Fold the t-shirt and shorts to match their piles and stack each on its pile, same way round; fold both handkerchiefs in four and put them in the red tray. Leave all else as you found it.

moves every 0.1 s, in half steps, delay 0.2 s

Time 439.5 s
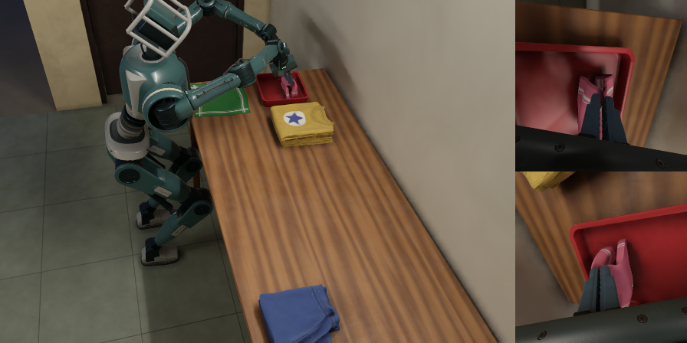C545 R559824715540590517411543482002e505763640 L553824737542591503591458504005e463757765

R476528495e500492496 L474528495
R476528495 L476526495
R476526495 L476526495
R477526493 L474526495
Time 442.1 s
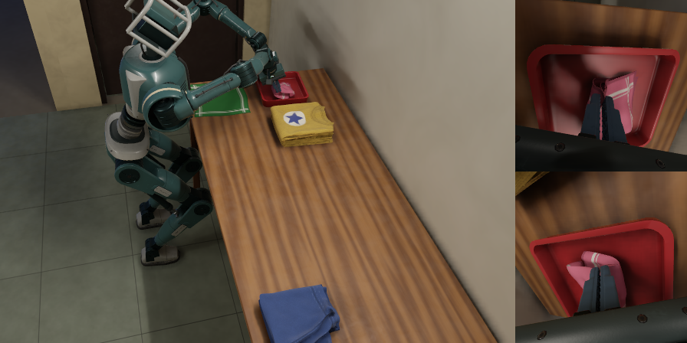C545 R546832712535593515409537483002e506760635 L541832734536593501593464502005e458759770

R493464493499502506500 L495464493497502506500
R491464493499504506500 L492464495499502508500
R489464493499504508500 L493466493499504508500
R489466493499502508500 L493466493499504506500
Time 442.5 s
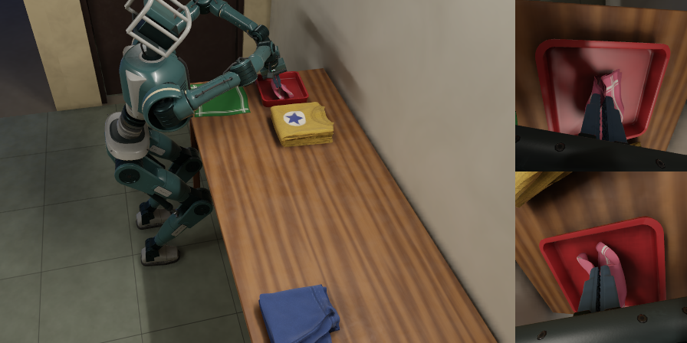C545 R545825711530594513407532484002e505757634 L540824733532595499595468502005e458757770

R487470494497502506500 L491468495499502506500
R485472494498502504500 L486472496499502506500
R482474496500502504500 L484474496499502506500
R483478494500502504500 L484478496
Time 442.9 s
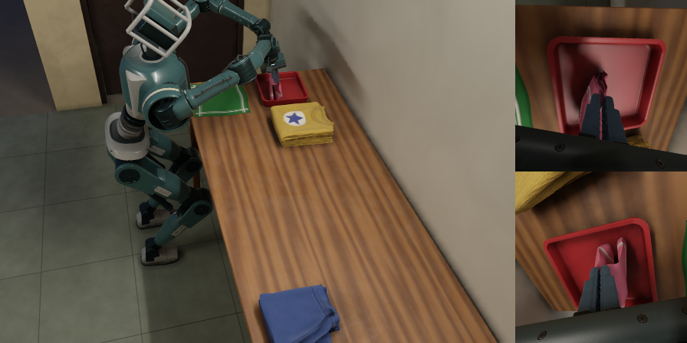C545 R543818709526596512405528486002e505754633 L539817731527596498596473500005e458754769

R482482496500502504500 L484482496500502504500
R486488496 L486488496
R492494497500502502500 L492492499
hold
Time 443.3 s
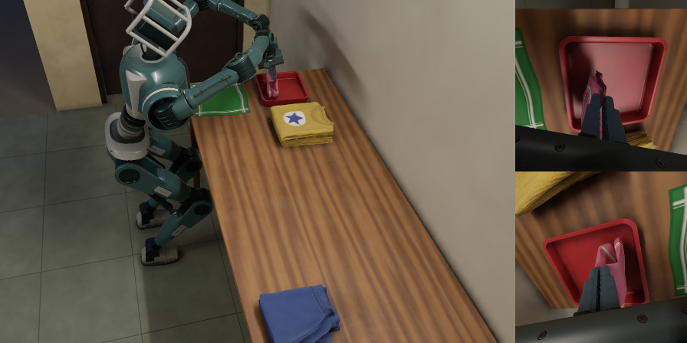C545 R539813708524597511404525487002e504750631 L535813731524597497597476498005e456752769

R498500500 L500500500
hold
hold
hold
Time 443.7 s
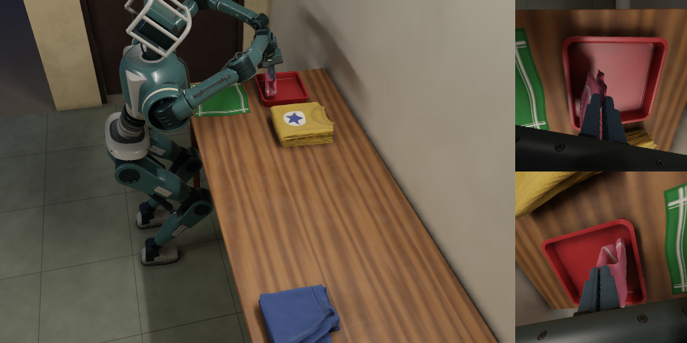C545 R538813708523597511404524488002e504750631 L535812730524597497597476498005e456752769

hold
hold
hold
hold
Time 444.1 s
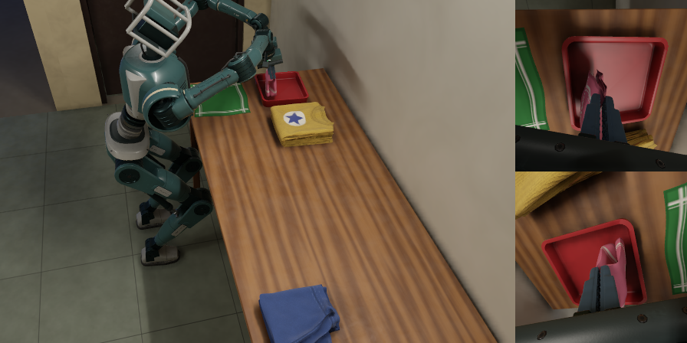C545 R538813708523597511404524488002e504750631 L535812730524597497597476498005e456752769

hold
hold
hold
hold
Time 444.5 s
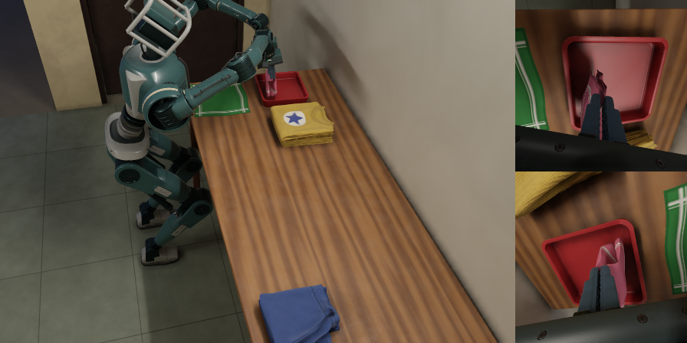C545 R538813708523597511404524488002e504750631 L535812730524597497597476498005e456752769

hold
hold
R500502500 L500502500
R502508500 L500508500
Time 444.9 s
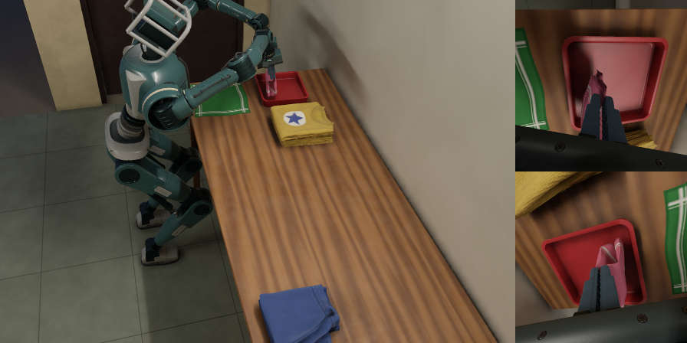C545 R538813708523597511404524488002e504750631 L535812730524597497597476498005e456752769

R502514500 L502514500
R504518500 L504518502
R510520503 L510518503
R518518504 L516520502e511504491
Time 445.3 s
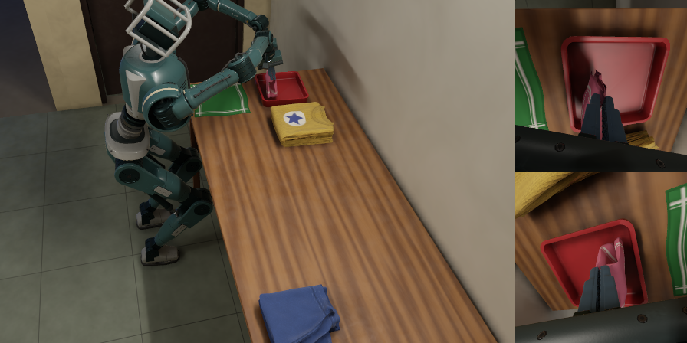C545 R539815708523597511404524488002e504751631 L535815731524597497597476498005e456753769

R522518504 L522520502
R524518503 L524518505
R524518505 L522518504
R522520504 L522520504
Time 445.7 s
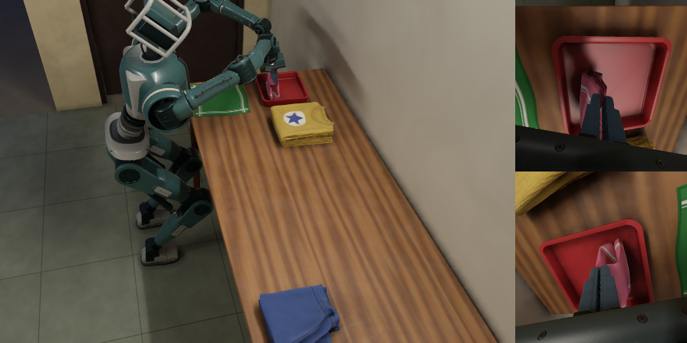C545 R542819709523597511404524488002e505754633 L538818731524597497597476498005e458754768

R520522504 L520522502
R520522502 L520522502
R520522502 L520522504
R520522502 L520522504
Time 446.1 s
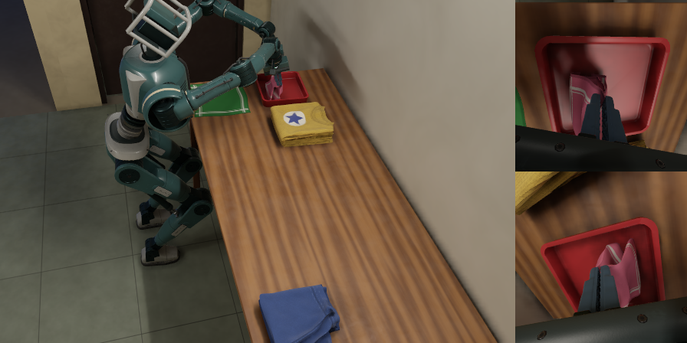C545 R547824710523597511404524488002e506759636 L543823732524597497597476498005e463758765

R520522504 L520524504
R520522504 L520522504
R520522504 L520522502
R520522502 L520522502
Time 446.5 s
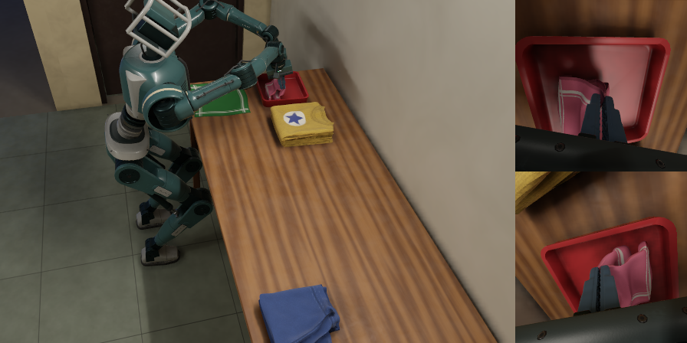C545 R551828710523597511404524488002e506763637 L547828733524597497597476498005e465760764

R520522502 L520522504
R520520504 L520522504
R520520504 L520520502
R520520504 L520520504
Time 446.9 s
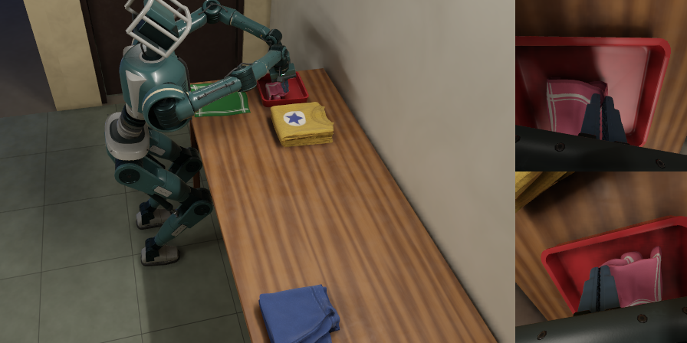C545 R555833711523597511404524488002e506768640 L551832733524597497597476498005e468764761

R520520504 L518518504
R516518504 L516518504
R514514502 L516514504
R512510501 L512512501
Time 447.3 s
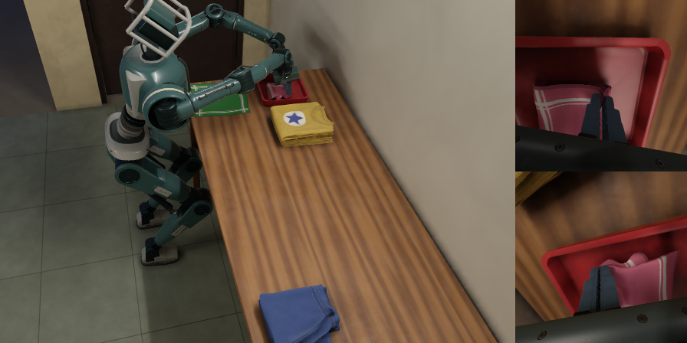C545 R559837712523597511404524488002e504773644 L555837734524597497597476498005e471767759

R508508501 L508508501
R504504502 L506504501
R502502502 L502502500
L500502500
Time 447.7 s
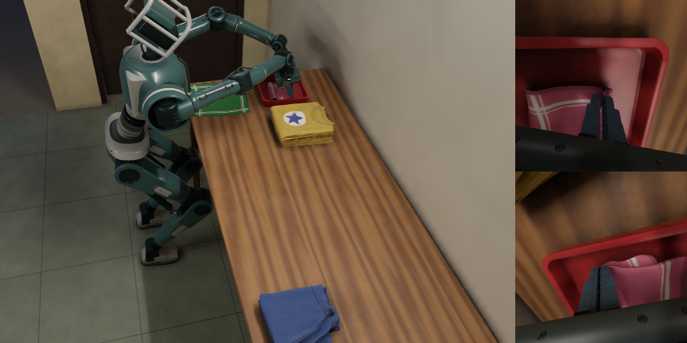C545 R561839712523597511404524488002e503777647 L558839734524597497597476498005e473770757

hold
hold
R498494500 L498494500
R496486500 L494486499
R492476499500498500500 L492474501
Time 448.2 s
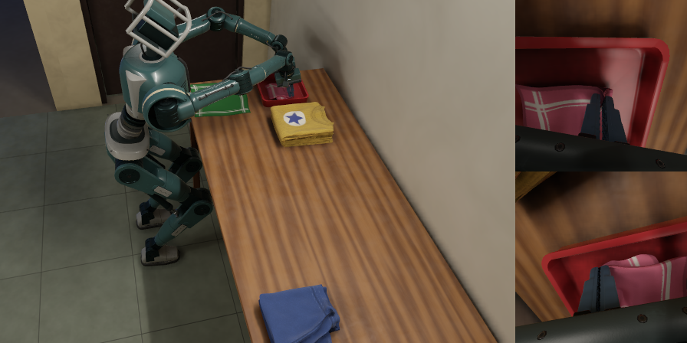C545 R561840712523597511404524488002e503777647 L558839734524597497597476498005e473770757

R490468499 L490468501500498500500
R488464501 L488464501
R490464501 L488464501
R490464501500498502500 L488462501500498502500
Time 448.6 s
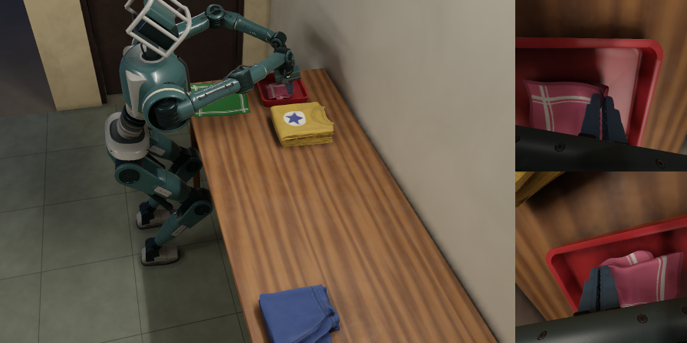C545 R560835712523597511404525487002e503773646 L556834734524597497597476499005e472767758

R490464501 L488464501
R488464501500498504500 L488464501500498504500
R488464503500498504500 L488464503
R488464503499498506500 L488464503497500506500
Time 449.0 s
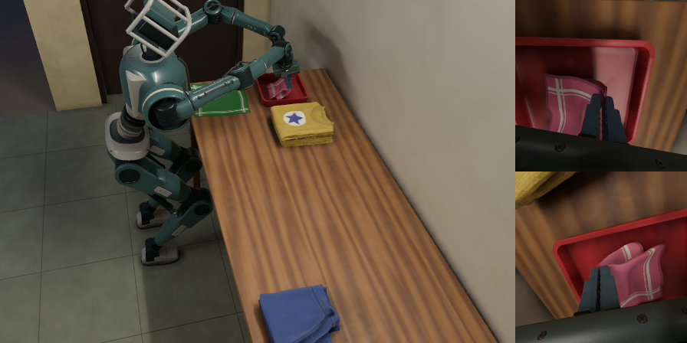C545 R558827712522597511404524486002e503769644 L554827735523597498597477500005e469763760

R488464503499498506500 L488464503497500506500
R490466503499500506500 L490466501499498506500
R490470501498500504500 L492470501499498506500
R494478501498500504500 L494478501
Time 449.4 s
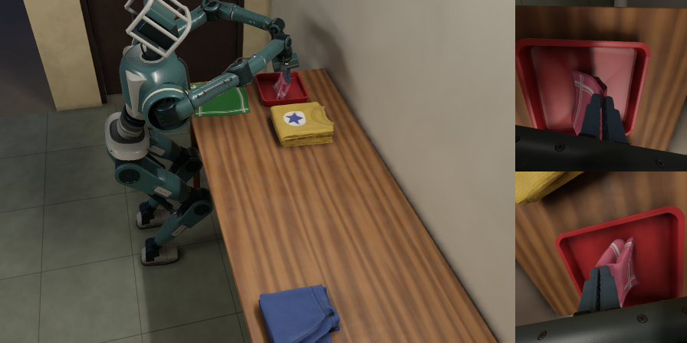C545 R555819713519598511403520485002e502765645 L551819735520598496598480501005e468760760

R496486502 L496486502
L498492502
L498498500
hold
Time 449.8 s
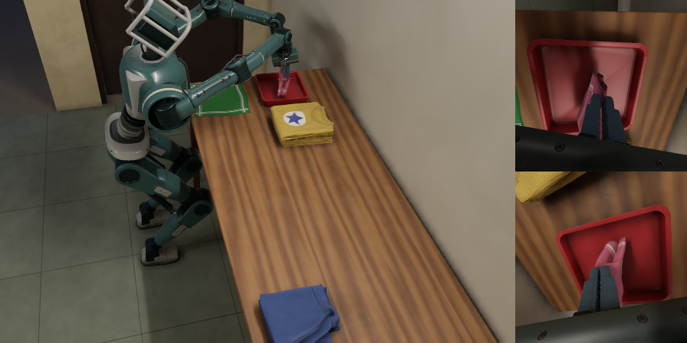C545 R554815713516598510403517484002e500764648 L550814735518598496598483502005e467758760

hold
hold
hold
hold
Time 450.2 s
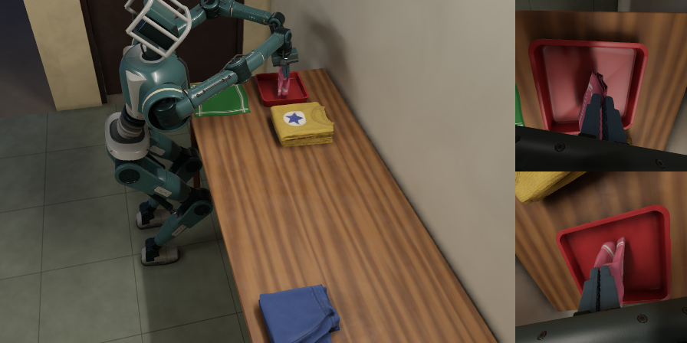C545 R554814713516598510403518484002e500764648 L549814735518598496598483502005e467757760

hold
hold
hold
hold
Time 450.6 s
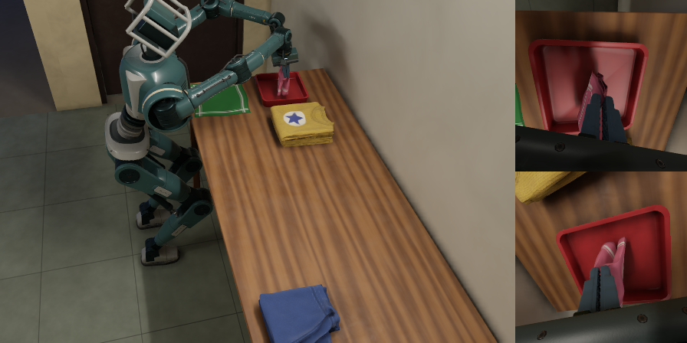C545 R554814713516598510403518484002e500764647 L549814735518598496598483502005e467757760

hold
hold
hold
hold
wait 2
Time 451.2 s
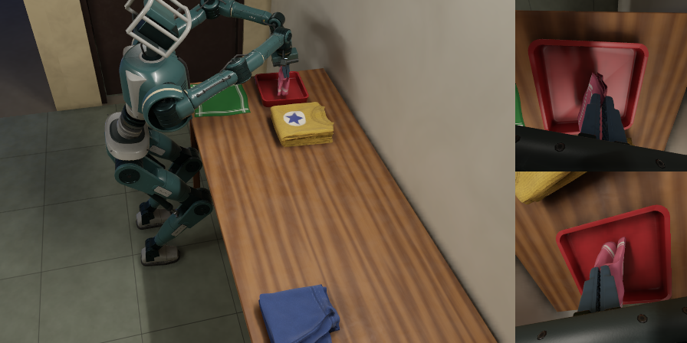C545 R554814713516598510403518484002e500764647 L549814735517598496598483502005e467757760

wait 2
R500502500 L500502500
R500504500 L500506500
R500508500 L500508500
R500510500500500500512 L500510500
R500508498 L500508500
R498506498500500500521
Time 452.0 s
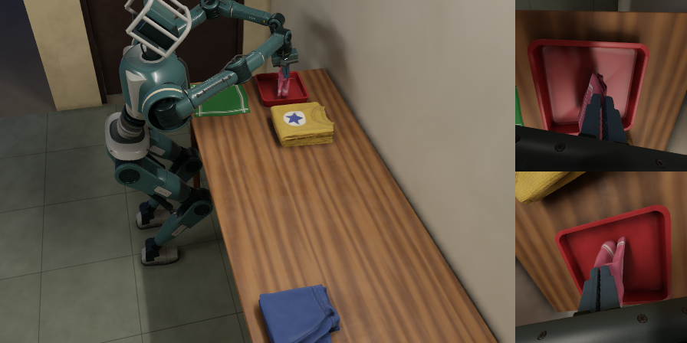C545 R554815713516598510403518484002e500764647 L549815735517598496598483502005e467758760

R496502500 L500502500
R494500499500500500519
R494500497
R494500497500500500519
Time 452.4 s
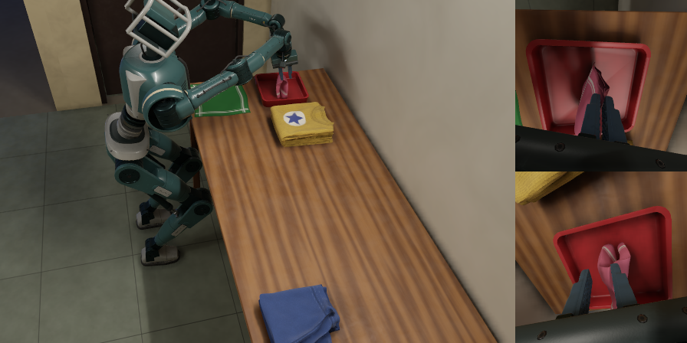C545 R553817713516598510403518484032e501764646 L549816735517598496598483502005e467758760

R494500499
R494500499
hold
hold
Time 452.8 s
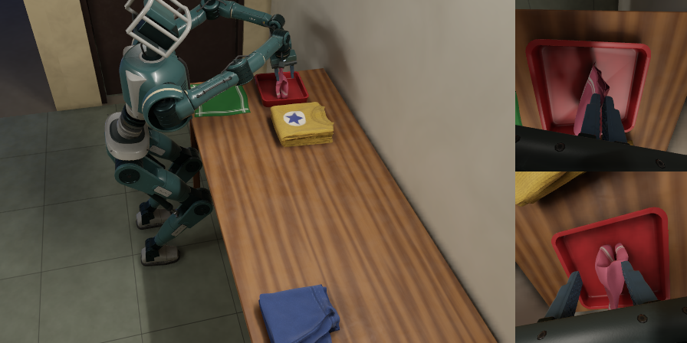C545 R552817713516598510403518484056e502763644 L549816735517598496598483502005e467758760

hold
hold
R498500500504500500503
R494502499506500503510
R492502499508500503500
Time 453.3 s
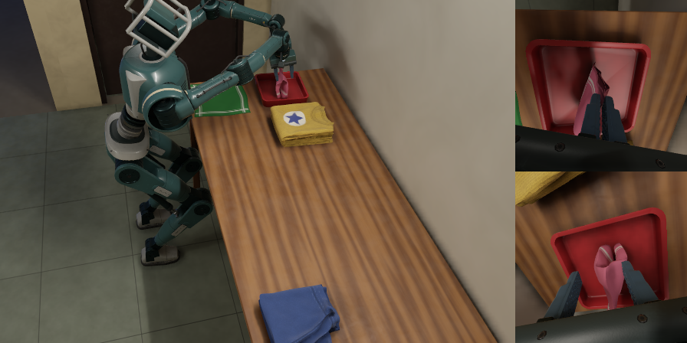C545 R552817712516598510403518484056e502763644 L549816735517598496598483502005e467758760

R490502501512498503507
R492502501514500504500
R494504501514500504503
R496506504511500505500
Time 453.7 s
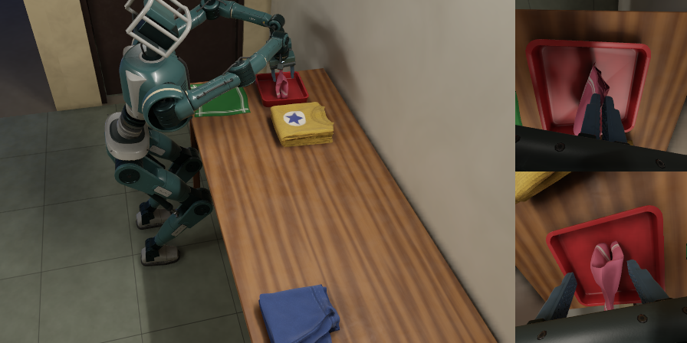C545 R550817713515598516403517485073e505762639 L549816735518598496598483502005e467758760

R496508504511498507500
R495514506513498510500
R497520506513498511500
R497524508513498511500
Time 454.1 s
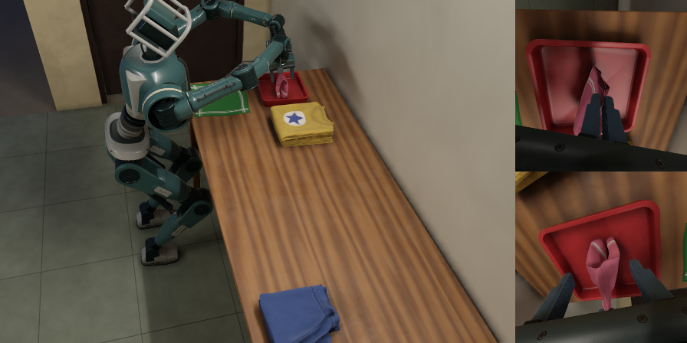C545 R549818713511596525402515486076e507762634 L549816735518598496598483502005e467758760

R497526510511498511500
R497520510509500509500
R497514506506500505500
R500506502
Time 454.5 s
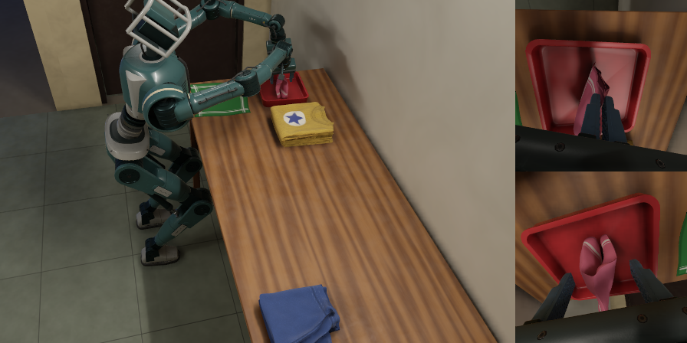C545 R548823715503594534401508486076e509767631 L549816735517598496598483502005e467758760

hold
hold
R498500500500500500490
hold
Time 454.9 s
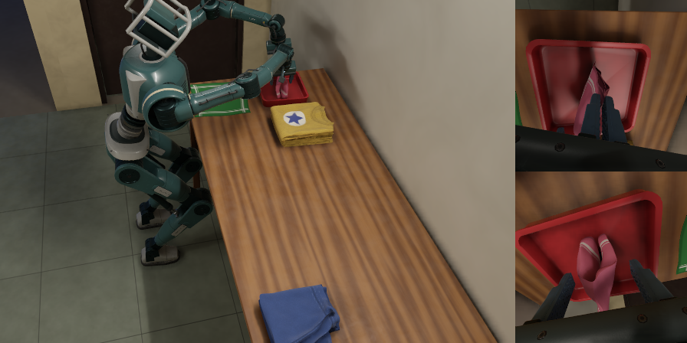C545 R548824715501593536401506486076e510769631 L549816735517598496598483502005e467758760

R500500500
hold
R500500500500500500490
R500500500
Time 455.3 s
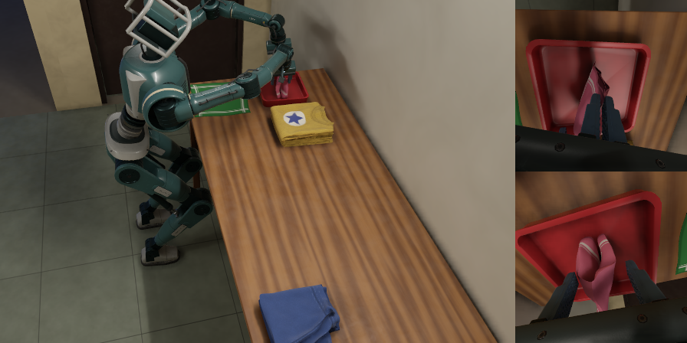C545 R548824715501593536401506486066e510769631 L549816735517598496598483502005e467758760

hold
hold
hold
hold
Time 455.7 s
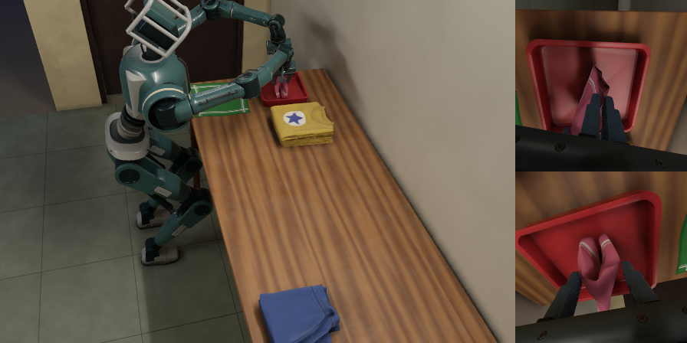C545 R548824715501593536401506486056e510769631 L549816735517598496598483502005e467758760

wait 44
R500500500500500500490
hold
hold
hold
R500500500500500500490
hold
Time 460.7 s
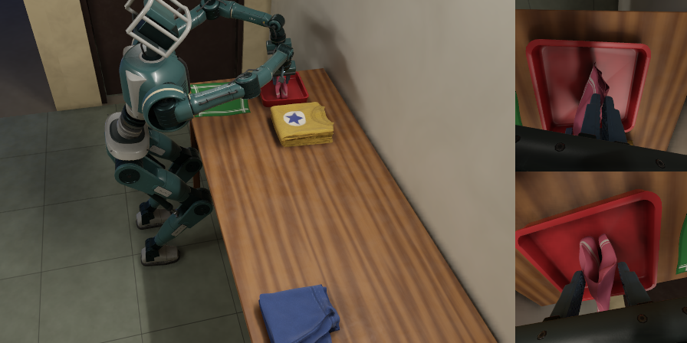C545 R548824715501593536401506486046e510769631 L549816735517598496598483502005e467758760

hold
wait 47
R500500500500500500490
hold
hold
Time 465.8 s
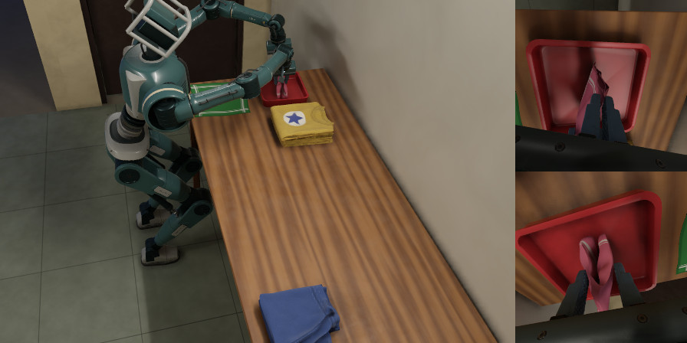C545 R548824715501593536401506486036e510769631 L549816735517598496598483502005e467758760

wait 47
R500500500500500500490
hold
hold
hold
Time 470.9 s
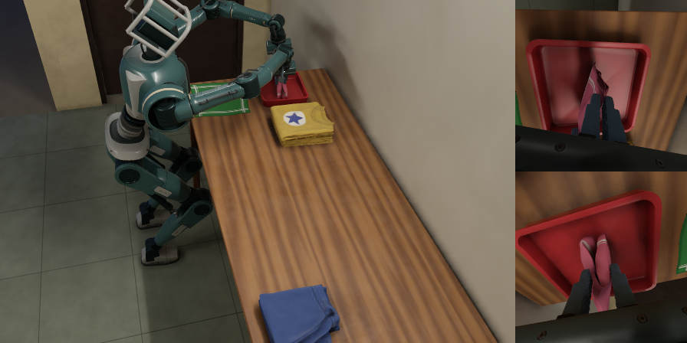C545 R548824715501593536401506486026e510769631 L549816735517598496598483502005e467758760

hold
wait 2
R500498500500500500505
R500496498500500500506
R500492498
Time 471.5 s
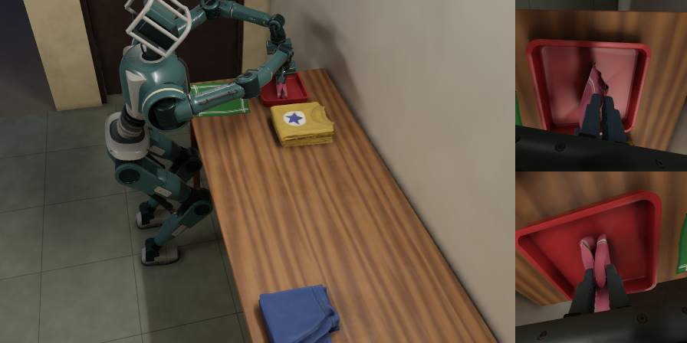C545 R548824715501593536401506486017e510769631 L549816735517598496598483502005e467758760

R500490496
R500488496
R501488494500500500497
R498488496
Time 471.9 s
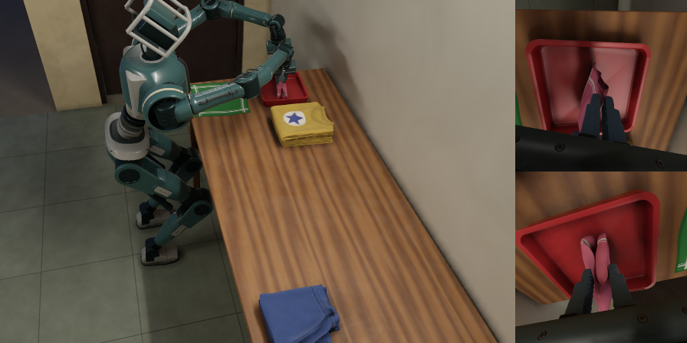C545 R548823715501593536401506486022e510768631 L549816735517598496598483502005e467758760

R498490496500500500490
R500494498
R500496498
hold
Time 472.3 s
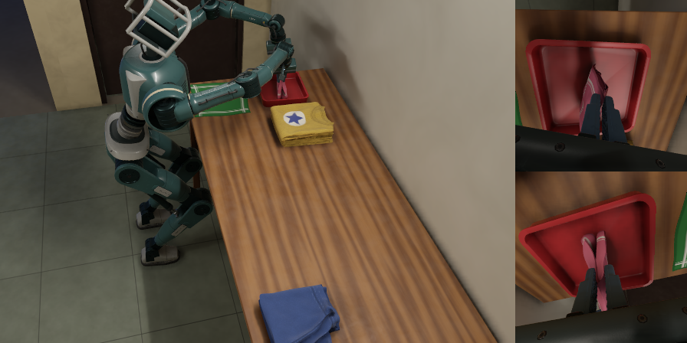C545 R548820714501593536401506486012e510767629 L549816735517598496598483502005e467758760

R500500500500500500494
R500500500500500500494
hold
R500500500500500500495
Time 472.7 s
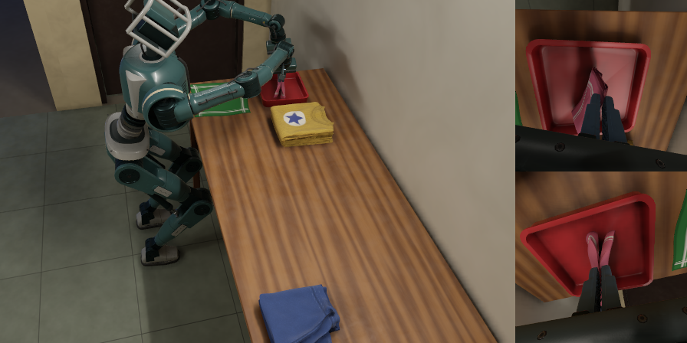C545 R548820714501593536401506486003e510766629 L549816735517598496598483502005e467758760

hold
hold
hold
hold
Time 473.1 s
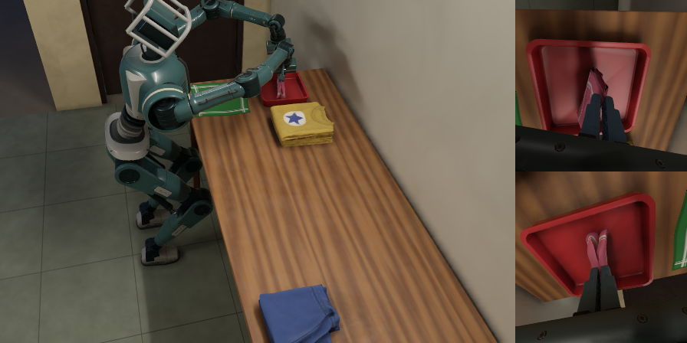C545 R548820714501593536401506486003e510766629 L549816735517598496598483502005e467758760

hold
hold
hold
hold
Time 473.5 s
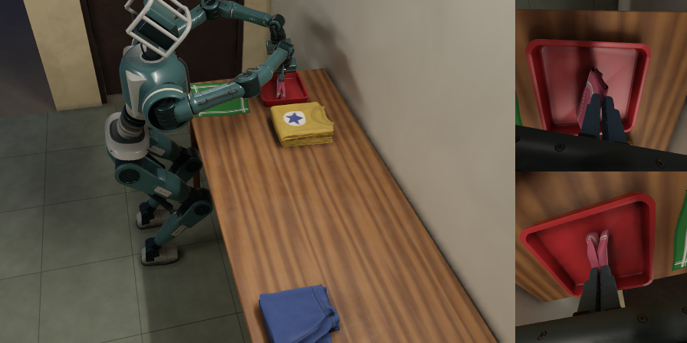C545 R548820714501593536401506486003e510767629 L549816735517598496598483502005e467758760

hold
R502498500500498500500 L500498502
R504494500498498496500 L502496502500500498500
R506490499497496492500 L502492500500500496500
R510484499495496487500 L502490500501500494500
R514480500494494485500 L502488500503500494500
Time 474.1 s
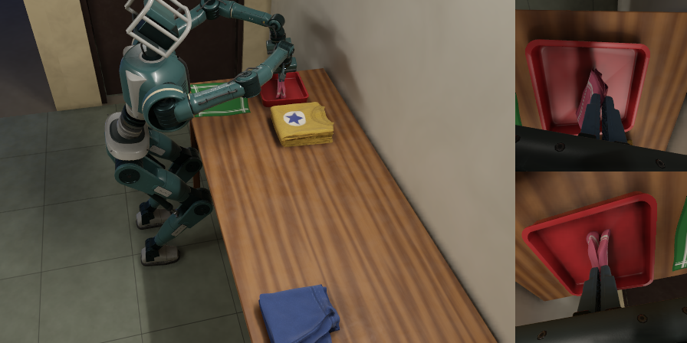C545 R549819714502593536401508485003e510766630 L550816735518598496598482502005e467758760

R516478500492492481500 L504488502503502492500
R520478500493492477500 L506488503501502490500
R522478500493490475500 L506488503501502488500e487486509
R522482502493490475500 L508490503503500488500
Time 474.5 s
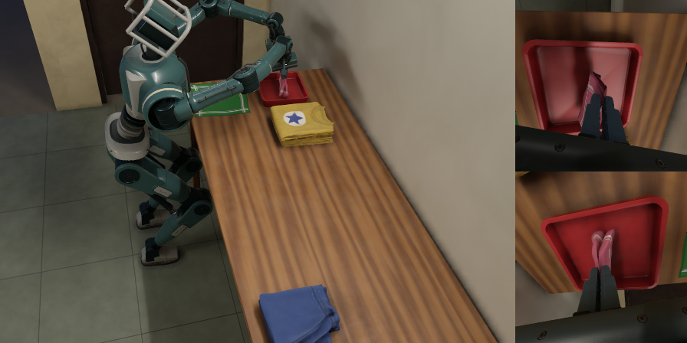C545 R552815714512594531404519479003e508763631 L550813736523597497597477501005e466757761

R522488502493492475500 L508494503504500486500
R524494503497494475500 L511498505504500484500
R524498505501498476500 L515498508504500480500
R526500505504500478500 L519498506504500478500
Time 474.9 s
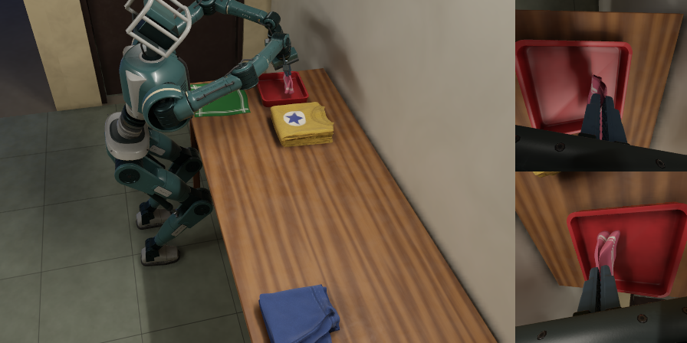C545 R556812714527592528410535472003e507759633 L552811736533595499595467500005e463755763

R523498507504498478500 L521500508504498478500
R522500504504498478500e496484496 L521502506504498478500
R520500504504500478500e496484498 L519502506504498480500
R516502504504500480500 L513502508504498480500
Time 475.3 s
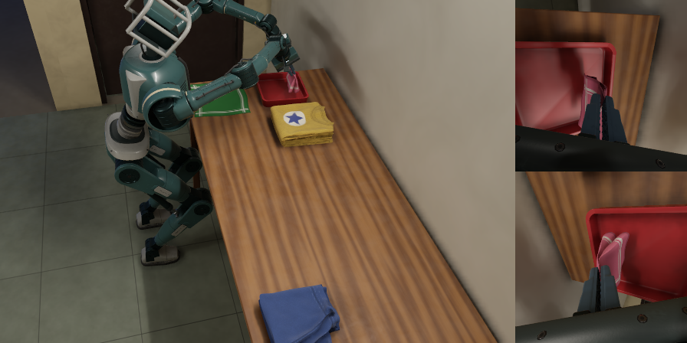C545 R561812716541586531418549472003e507758632 L556811737547588502588453500005e461754765

R514504504502498482500 L511506507504498482500
R512510503502498484500 L508512505504498484500
R510516503504500484500 L508516503504498486500
R508520501504500484500 L506520503504498486500
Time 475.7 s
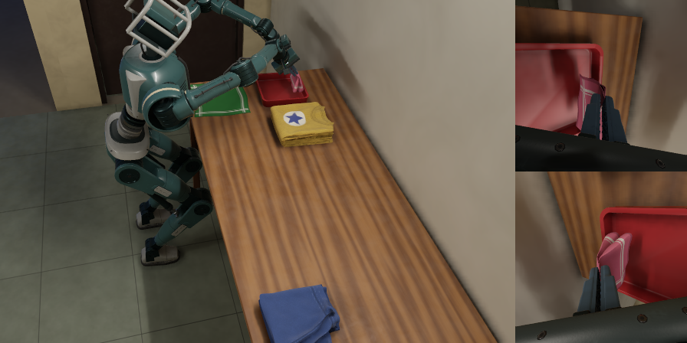C545 R564813717552579534425561472003e506755631 L559812739558581505581442499005e459754767

R504520500502498486500 L502522502503498488500
R498520500501498492500 L496522502501500492500
R492520497 L490522499
R489522495e505508494 L486520496e494518513
